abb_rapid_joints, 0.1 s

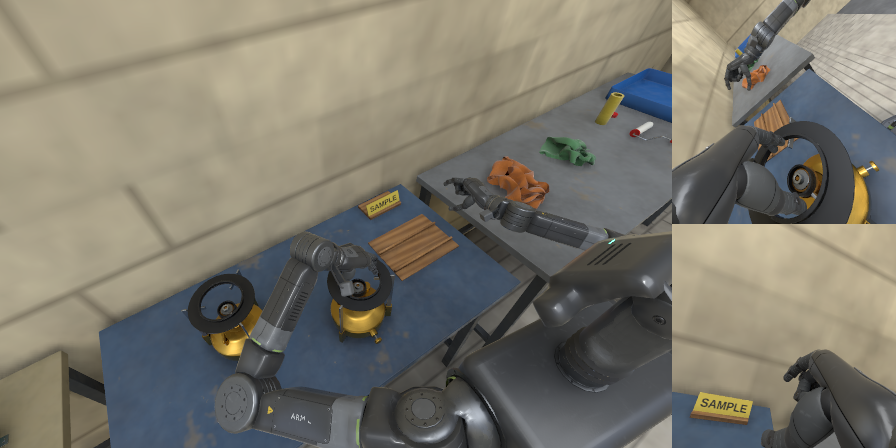R joints 36 63 -44 116 2 -36 88, 557 -260 213, 65 32 -69, 76 -16 63, 46, tips 15 5 124, 15 88 126, 6 44 74, -10 41 66, -22 39 59. L joints 59 53 -42 116 96 -83 -25, 386 165 228, 4 1 -100, -17 98 0, 78, tips 17 -12 128, 24 -105 125, 6 -103 126, -10 -40 66, -21 -39 60. Torso joints 361. Base. Camera -21 355 939, 64 -23 -74, -39 -92 -5
T_ROB_R: MoveAbsJ [36.1,63.0,-44.4,115.5,2.2,-36.0,88.2], vmax, fine, tool0;
T_ROB_R: g_MoveTo 45.6;
T_ROB_R: Set_thumb [14.6,5.4,124.4];
T_ROB_R: Set_index [14.8,88.0,125.6];
T_ROB_R: Set_middle [6.4,44.0,74.5];
T_ROB_R: Set_ring [-10.0,40.5,65.7];
T_ROB_R: Set_little [-21.6,39.5,59.4];
T_ROB_L: MoveAbsJ [59.0,52.6,-42.1,116.1,95.7,-82.6,-24.7], vmax, fine, tool0;
T_ROB_L: g_MoveTo 77.5;
T_ROB_L: Set_thumb [16.6,-11.7,127.7];
T_ROB_L: Set_index [23.8,-105.1,124.5];
T_ROB_L: Set_middle [6.1,-103.3,125.7];
T_ROB_L: Set_ring [-10.0,-39.9,66.0];
T_ROB_L: Set_little [-21.5,-38.6,59.6];
Set_torso [361.5];
Set_base [0.0,0.0,0.0];

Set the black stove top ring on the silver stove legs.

T_ROB_R: g_MoveTo 45.3;
T_ROB_R: Set_thumb [14.6,5.5,124.4];
T_ROB_R: Set_index [14.9,88.7,125.6];
T_ROB_R: Set_middle [6.4,44.0,74.6];
T_ROB_R: Set_ring [-10.0,40.5,65.2];
T_ROB_R: Set_little [-21.0,39.6,58.9];
T_ROB_L: MoveAbsJ [59.6,51.5,-42.6,113.4,97.0,-83.9,-25.2], vmax, fine, tool0;
T_ROB_L: g_MoveTo 96.0;
T_ROB_L: Set_thumb [20.2,41.3,106.2];
T_ROB_L: Set_index [28.8,-127.0,111.6];
T_ROB_L: Set_middle [-0.4,-138.2,111.7];
T_ROB_L: Set_ring [-10.1,-39.9,65.7];
T_ROB_L: Set_little [-21.2,-38.6,59.7];
Set_base [-0.2,0.1,0.0];
